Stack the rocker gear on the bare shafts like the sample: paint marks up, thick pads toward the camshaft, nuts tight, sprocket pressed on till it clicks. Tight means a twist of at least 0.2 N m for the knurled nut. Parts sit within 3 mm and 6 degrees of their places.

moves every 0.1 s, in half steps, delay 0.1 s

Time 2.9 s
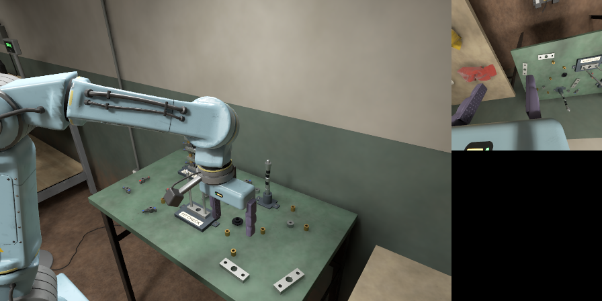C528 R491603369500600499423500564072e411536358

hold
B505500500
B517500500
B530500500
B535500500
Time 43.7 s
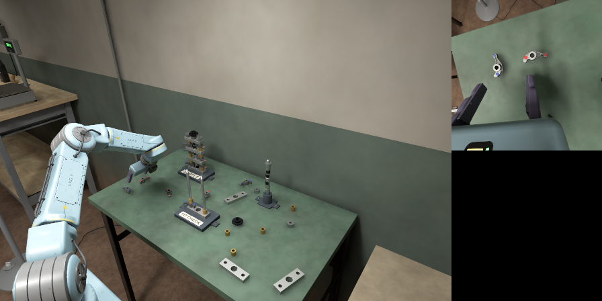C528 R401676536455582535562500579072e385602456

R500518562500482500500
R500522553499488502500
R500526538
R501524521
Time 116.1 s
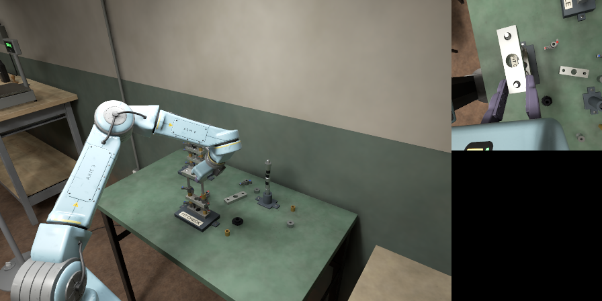C528 R473646476456582536564500577030e420577441

hold
R500512500
R500528500
R500542500e500528520
R500548500
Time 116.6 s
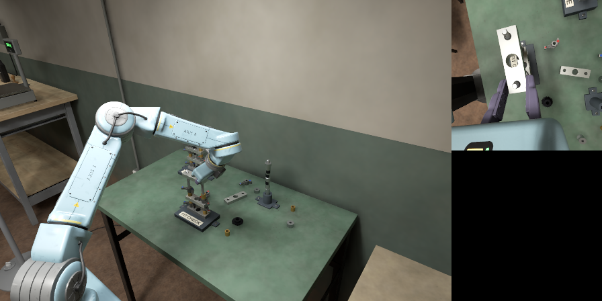C528 R472651476456582536564500577030e420580443

R500546500
R500538500
R500526500
R500518500
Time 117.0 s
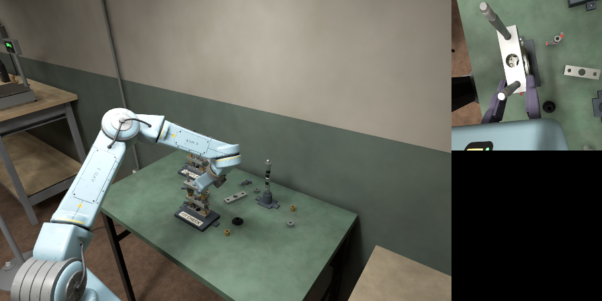C528 R472660476456582536564500577030e421585446

R500508500
R500502500
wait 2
R503502504500500500510
R504500506
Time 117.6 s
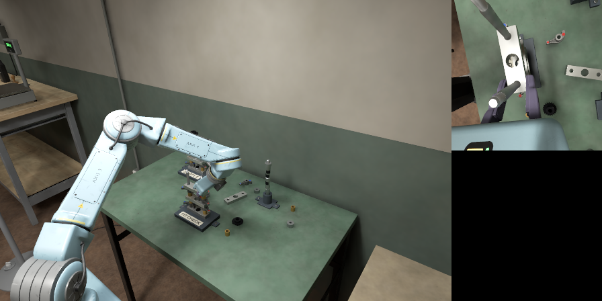C528 R472661476456582536564500577030e421586447

hold
R503496499
R508486493
R518476486
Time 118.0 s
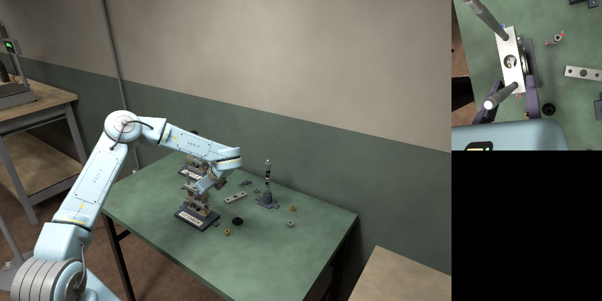C528 R473661477456582536564500577040e422585446

R531472471
R545482455500498500500
R551520447500496500500
R550560446500494500500e552546507
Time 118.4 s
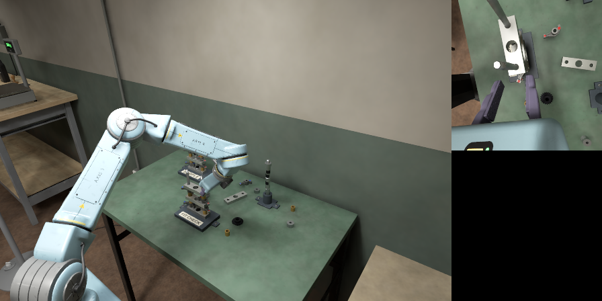C528 R481657469456582536563500578040e430584443

R547580447500494500500e554562512
R542578449500496500500
R532570460500496500500
R523564471
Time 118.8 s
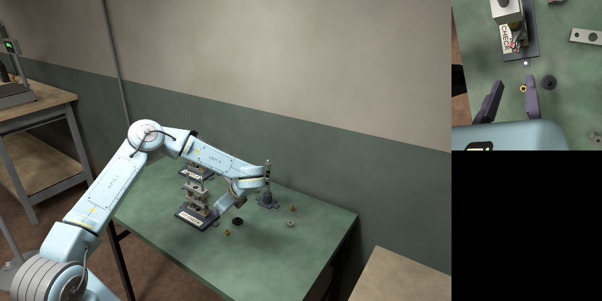C528 R490673458454582534560500580040e441597444

R513548486
R505532494
R501516498
R501508498
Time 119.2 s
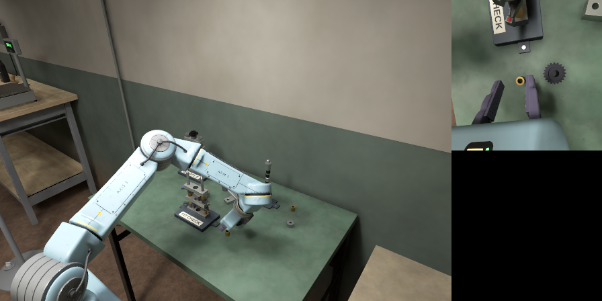C528 R493682455454582534559500581040e444602445

R500502500
hold
hold
hold
R495512496500498500488
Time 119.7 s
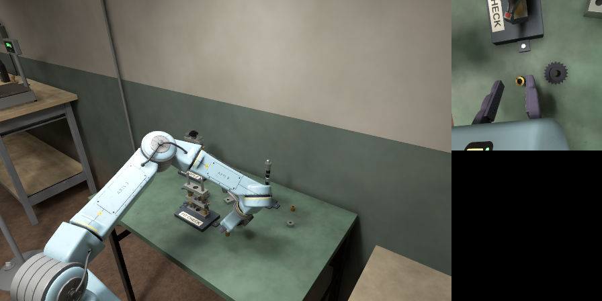C528 R493683455454582534559500581040e444602445

R491526491
R494530495
R496528498
R500524500
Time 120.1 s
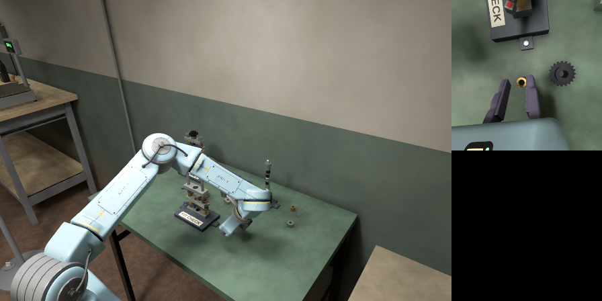C528 R491688454453582533559500581028e445606446

R500516500
R500508500
hold
hold
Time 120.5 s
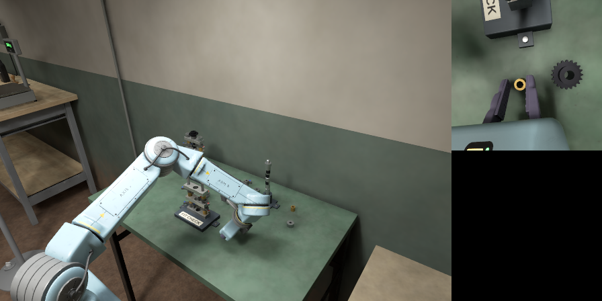C528 R491691454453582533558500581028e445608447

hold
R500498500500500500472
hold
hold
hold
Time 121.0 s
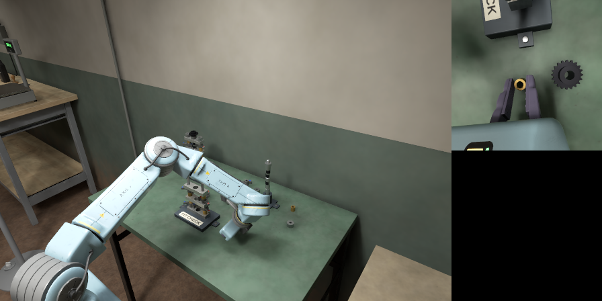C528 R491690454453582533559500581016e445608447

hold
hold
R500490500
R500472500e491486500
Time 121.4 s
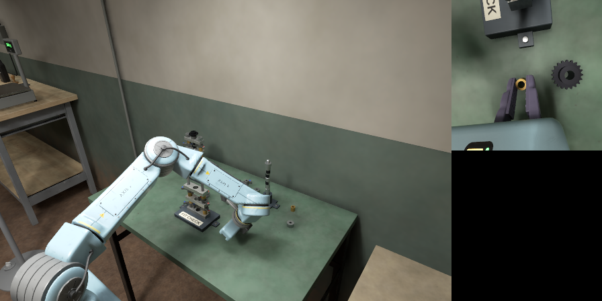C528 R491690454453582533559500581016e445607447

R496446505
R487424514500502500500
R479410521
R471404528500502500500
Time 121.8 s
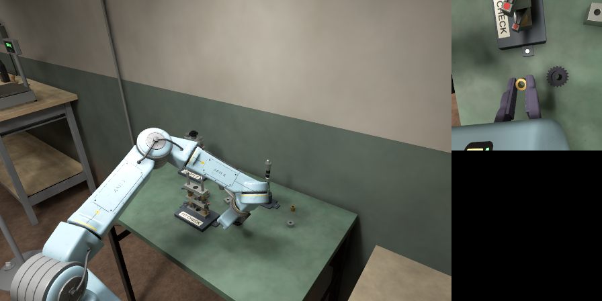C528 R489674456454582534560500580016e439596445

R466402535500504500500
R465400537500504500500e449434483
R465402537502504501500e452438480
R465408537502504501500e456442475
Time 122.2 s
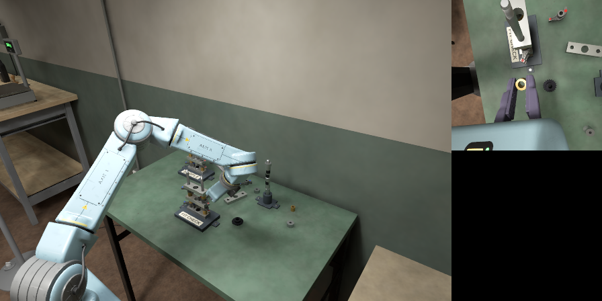C528 R482653464455582535562500579016e428581441

R469414534e461448475
R471428528500502500500
R478456523
R486490516
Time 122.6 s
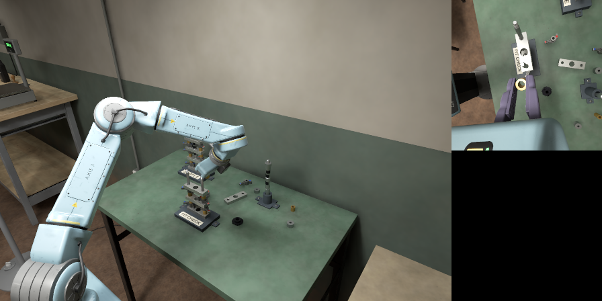C528 R476638470456582536564499577016e421572437

R493510510
R496508503
R498504499
hold
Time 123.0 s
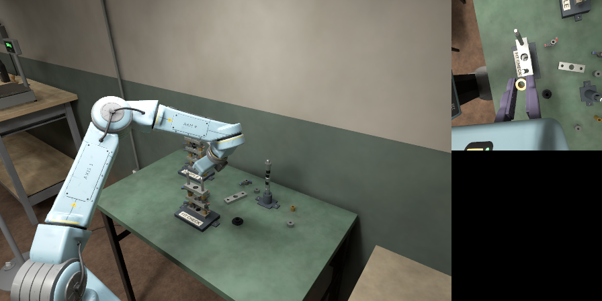C528 R474639472456582537563499577016e420573438

hold
hold
R498500504
R495500506
R492500507
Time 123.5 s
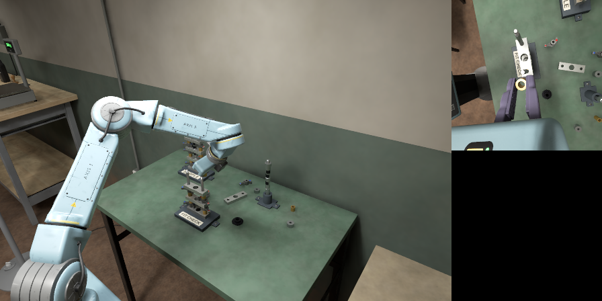C528 R474640472456582536563500577016e420573438

R492500507
R492500507
R492500507
R492500507
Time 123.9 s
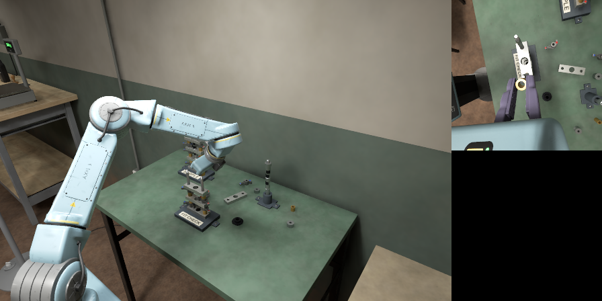C528 R472640474456582537563499577016e419573438

R492502507
R493506506
R497510501
R500510500
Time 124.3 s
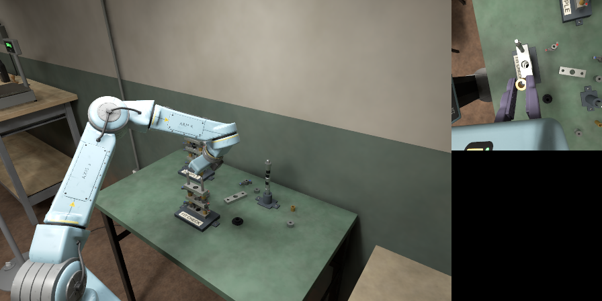C528 R471641475456582536563499577016e418573439

R502510501
R502512501
R500512500
R500510500
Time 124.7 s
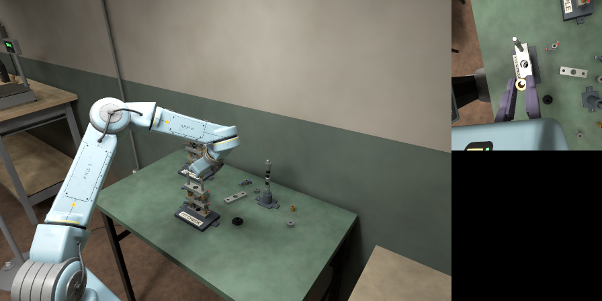C528 R471643475456582536563500577016e418574440

R500510500
R500510500
R500510500
R500508500
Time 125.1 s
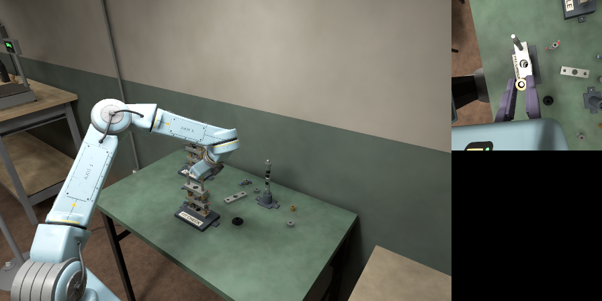C528 R471645475456582536563499577016e418575440

R500506500
hold
hold
hold
R500516500
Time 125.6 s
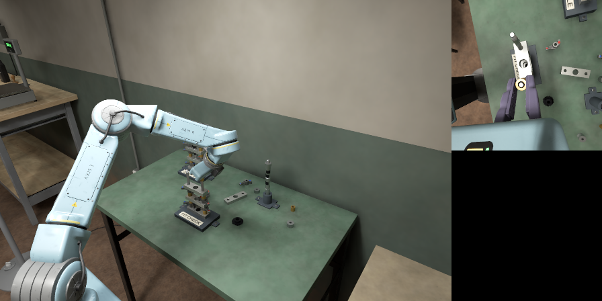C528 R471646475456582537563499577016e418576441

R500532500
R500544500e501530521
R500542500
R499536502
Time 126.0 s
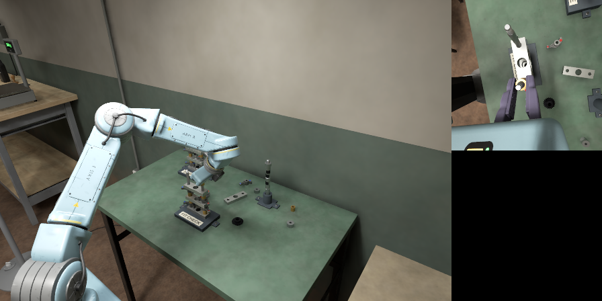C528 R471653475456582537563499577016e419581444

R500524500
R500512500
R500504500
hold
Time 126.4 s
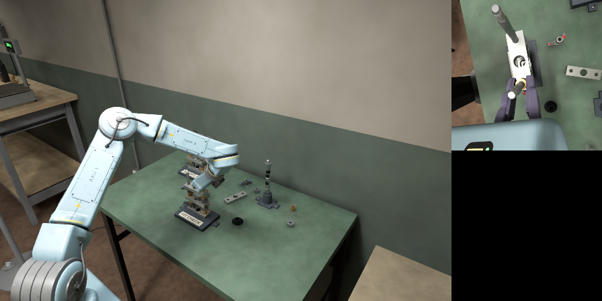C528 R471657475456582537563499577016e419583445

hold
R501500503500500500540
R502500505500500500540
R502500505500500500540
R502496501500500500540
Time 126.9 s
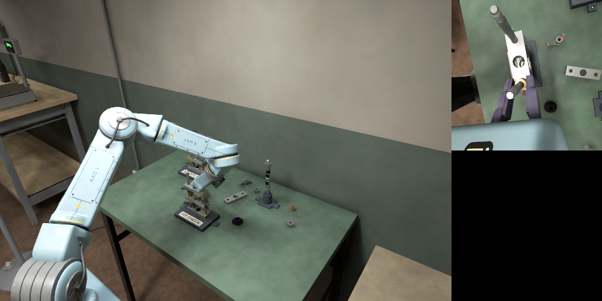C528 R471657476456582536563500577030e420583445

R510482493500500500535
R521466488500502500500
R537444497500514500500
R549430514500528500500
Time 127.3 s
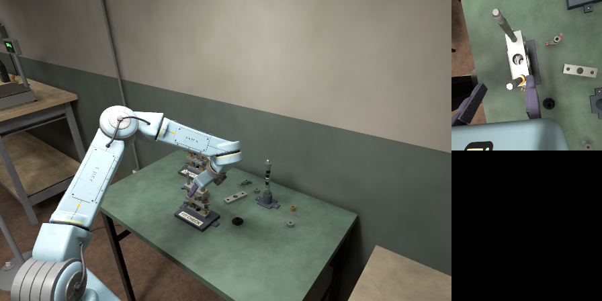C528 R475652474457582537565500576072e422579442

R550434535500542500500
R547444551502554501500e495490496
R537456557502558501500
R530466558500558500500
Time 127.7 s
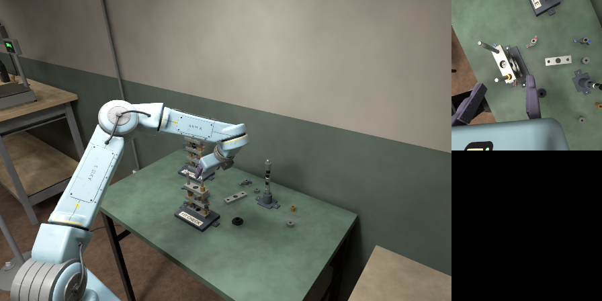C528 R485638483472582550587500550072e422576440

R521472559500560500500
R510480558502560501500
R497486558502560501500
R488494554500560500500
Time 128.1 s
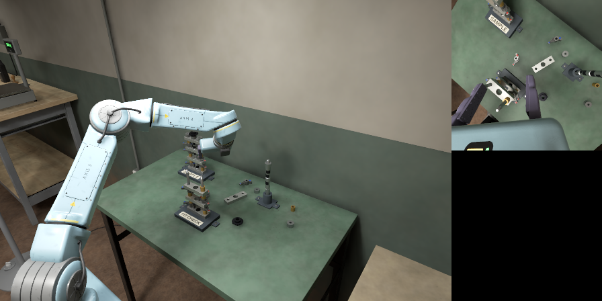C528 R489633495496582557600500507072e413577443

R481504551500560500500e424532531
R477514544500560500500e421542532
R475528530500558500500e423546528
R474540519500560500500
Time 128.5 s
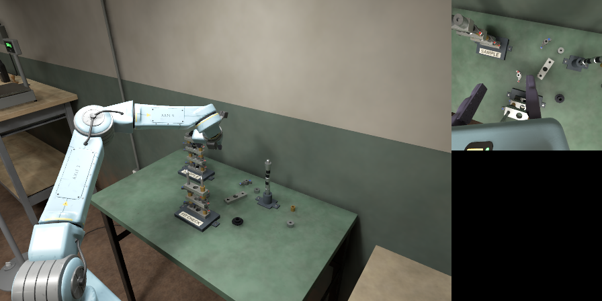C528 R486634505521582553593501463072e397585449

R474546508500560500500
R476550500500560500500
R478552494500560500500
R477556492498558499500e446574521
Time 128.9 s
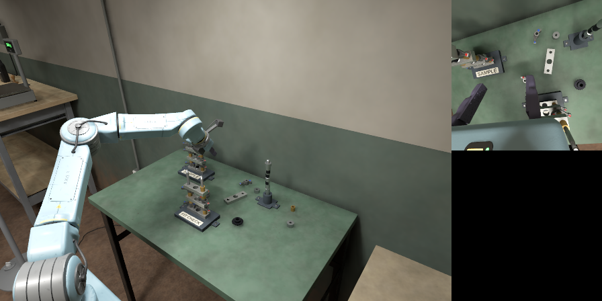C528 R480644506542582539567501426072e383597454

R478556490498558499500e453580520
R476558489500560500500
R477560487500560500500
R475564484499560502500
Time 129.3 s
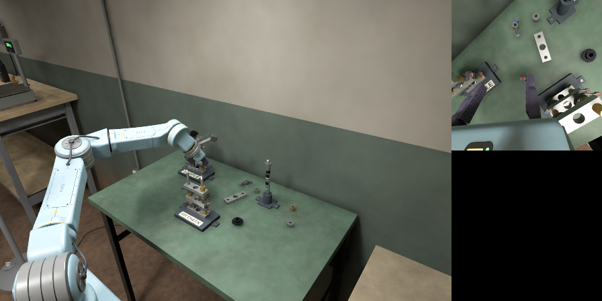C528 R476656504555582517528500404072e375613457

R473568483499560502500
R473572483500558500500
R474576485500550500500
R477570487500538500500
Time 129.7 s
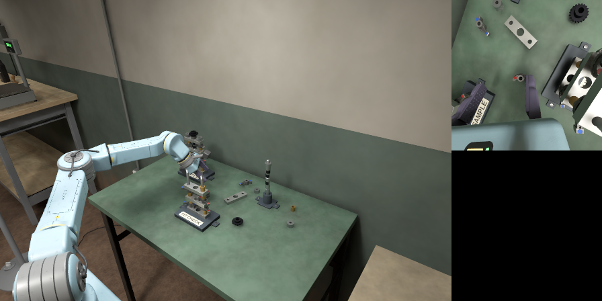C528 R470671501557582491485500401072e373626459

R485556491500522500500
R491540496
R496522498
R498508499
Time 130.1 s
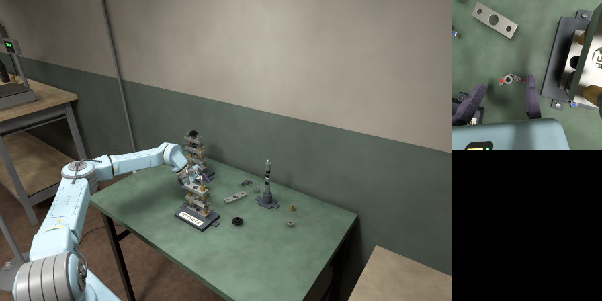C528 R467682499555582484471500404072e373632460

hold
R500500500
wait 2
R503512504500494500500e498512499
R506524505500488500500e499522502
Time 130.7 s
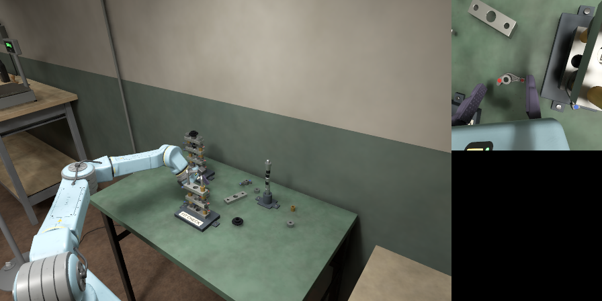C528 R467683499555582484472500404072e373633460

R506530505500490500500
R504526502
R501526498
R500516500
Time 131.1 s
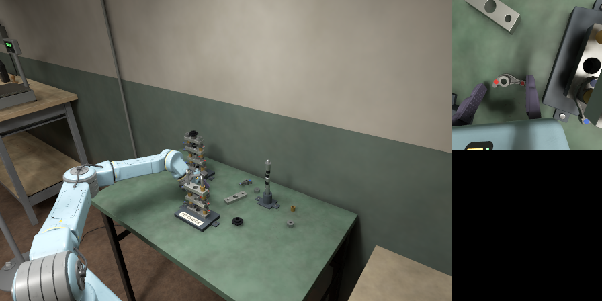C528 R468689500556582487478500403072e373637460

hold
hold
hold
R500500500499500502460
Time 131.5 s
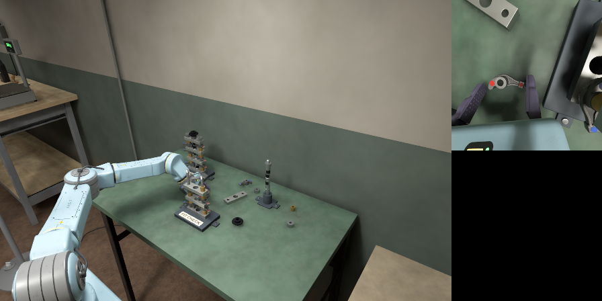C528 R468690500556582487478500403072e373638460

R500500500499500502460
R500500500500500500460
R498500499500500500460
R500500500500500500490
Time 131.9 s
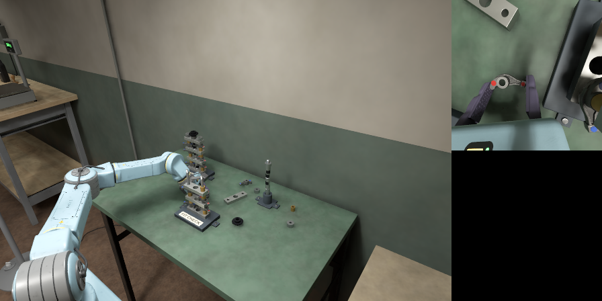C528 R468690500556582487478500403058e373638460

R500500500500500500490
R500490500500500500490
R498470499
R494442499500492500500
